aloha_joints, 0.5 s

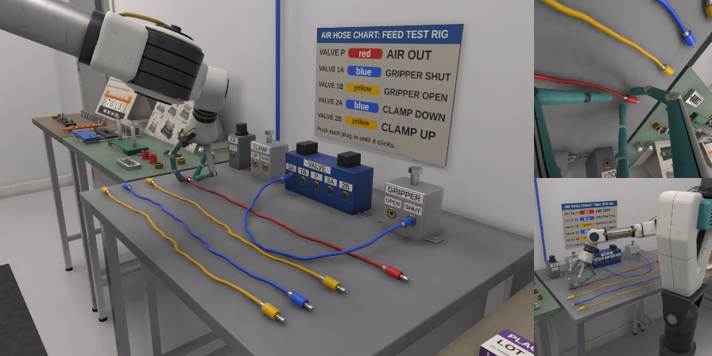R joints 62 37 -78 87 81 -61 -30, 647 -86 861, 10 43 -90, 23 87 44, 35, tips 0 -27 168, 19 11 199, -20 11 200. Torso joints 449. Base. Camera -113 -937 1227, 75 58 -31, 61 -79 -1
[1.087, 0.646, -1.361, 1.524, 1.414, -1.063, -0.532, 0.20, 0.000, -0.027, 0.168, 0.019, 0.011, 0.199, -0.020, 0.011, 0.200, 0.449, 0.000, 0.000, 0.000]

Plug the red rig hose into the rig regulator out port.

[1.084, 0.645, -1.362, 1.521, 1.410, -1.060, -0.533, 0.04, 0.000, -0.027, 0.167, -0.002, -0.001, 0.191, 0.001, -0.001, 0.192, 0.449, 0.000, 0.000, 0.000]
